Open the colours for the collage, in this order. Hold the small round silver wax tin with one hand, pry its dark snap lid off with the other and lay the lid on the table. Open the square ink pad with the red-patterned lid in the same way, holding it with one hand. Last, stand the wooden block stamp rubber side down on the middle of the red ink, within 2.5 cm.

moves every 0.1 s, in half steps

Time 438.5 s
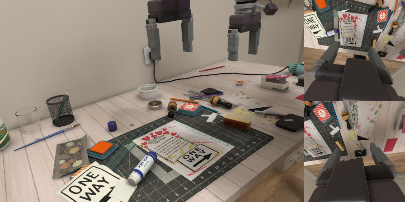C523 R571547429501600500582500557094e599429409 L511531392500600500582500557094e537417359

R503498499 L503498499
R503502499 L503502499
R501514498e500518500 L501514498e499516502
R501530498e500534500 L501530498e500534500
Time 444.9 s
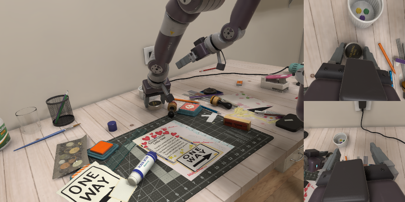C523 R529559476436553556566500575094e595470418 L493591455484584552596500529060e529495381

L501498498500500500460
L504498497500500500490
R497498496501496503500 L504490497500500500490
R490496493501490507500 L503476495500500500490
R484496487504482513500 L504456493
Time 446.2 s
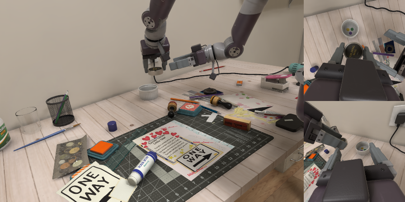C523 R515556467404521519521506598087e596485427 L498554460492584554599500514059e532470378

R474490475509468522500 L511440514500510500500
R473492475506466523500 L507464508500506500500
R473492475506466523500 L503484504
R478494477508472520500 L500494500
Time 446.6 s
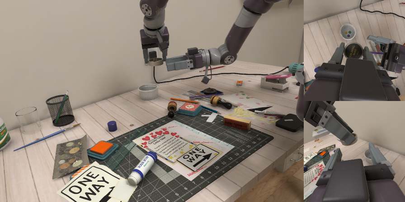C523 R509555462400505497497502600086e595496431 L498548461494584554599500511059e533466377

R486494484506480514500
R493494487504488509497
R499496493502494505497
hold
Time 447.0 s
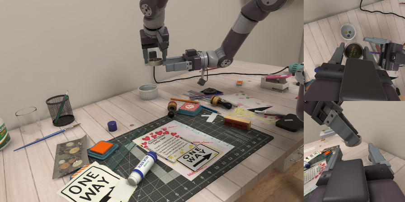C523 R507555460401500489489500599083e595502432 L498548461494584554599500511059e533466377

hold
hold
hold
R482498495500500500497
R462498491498500499493
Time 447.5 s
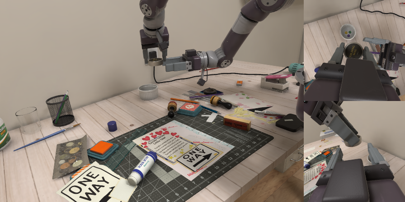C523 R506555460401500489489500599080e594503432 L498548461494584554599500511059e533466377

R451498490
R453498491
R465498493
R482496495
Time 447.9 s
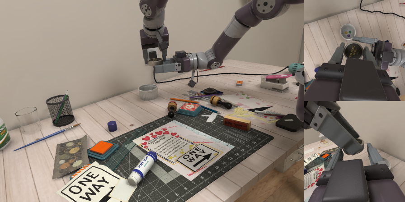C523 R496555458401500489489501599076e590507429 L498548461494584554599500511059e533466377

R495496497
hold
hold
R501498498501500498492
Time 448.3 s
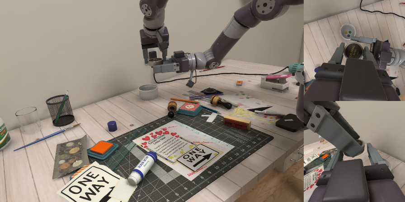C523 R495555458401500489489501599076e589508429 L498548461494584554599500511059e533466377

hold
hold
hold
R504498497500500500460
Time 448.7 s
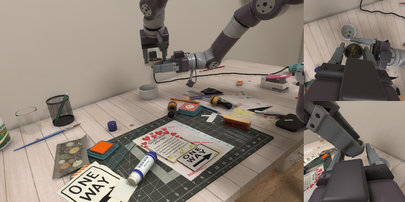C523 R495555458401501489489501599068e589507429 L498548461494584554599500511059e533466377

R504498497500500500460
R501496498499500502490
R501496498501500503490
R503498499502500501490
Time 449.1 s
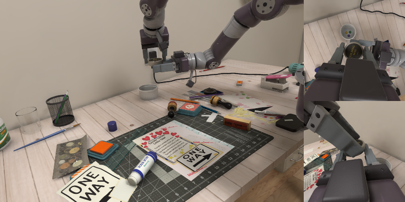C523 R495555458401500489489501599056e589508429 L498548461494584554599500511059e533466377

hold
hold
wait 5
R504496497
hold
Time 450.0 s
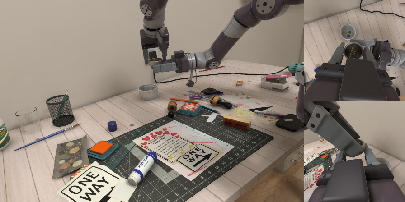C523 R495555458401501489489500599056e589507429 L498548461494584554599500511059e533466377

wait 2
L501492498
L501484498
L501470498
L497458496
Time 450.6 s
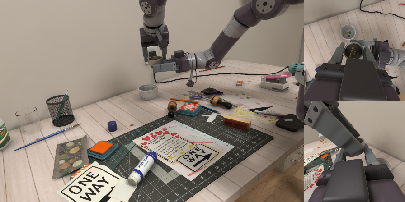C523 R495555458401501489489500599056e589507429 L498545461494584554599500511059e533465377

L470464484
L437476470
L414490458
L405502453
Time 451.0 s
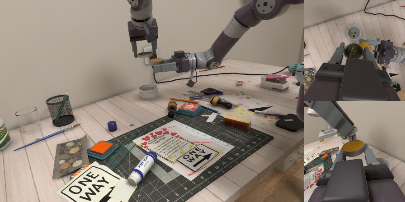C523 R496555458401500489489500599056e589507429 L487540456494584554599500510059e528464373

L408524455500496500500
L417548459500490500500
L430572466502486501500
L440584471501484503500
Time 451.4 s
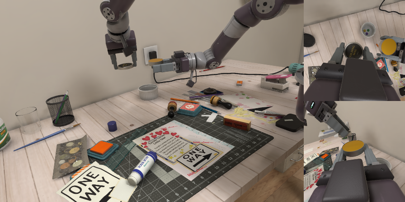C523 R495555458401501489489500599056e589507429 L469549448492584554599499515059e518473371

L444592473499482502500
L447592472499482502500
L447592472501482503500
L447592472501482503500
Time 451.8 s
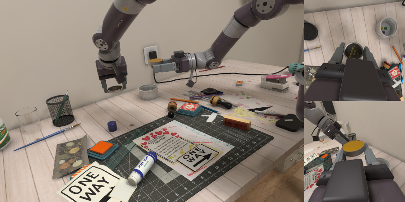C523 R495555458401501489489500599056e589507429 L457569442486584552596500527059e511487371

L456588477502484501500
L466584483502486501500
L482578491
L497568496
